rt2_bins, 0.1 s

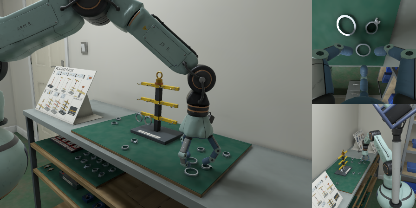R 361 -494 51, 0 0 -100, -49 -87 0, 51, tips 0 -34 135, 29 17 134, -29 17 134. Base. Camera -154 -762 356, 75 62 -23, 64 -77 4

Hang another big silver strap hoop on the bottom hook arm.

0 127 128 121 128 128 128 164 128 128 128 128 128 128 128 128 128 128 128 128
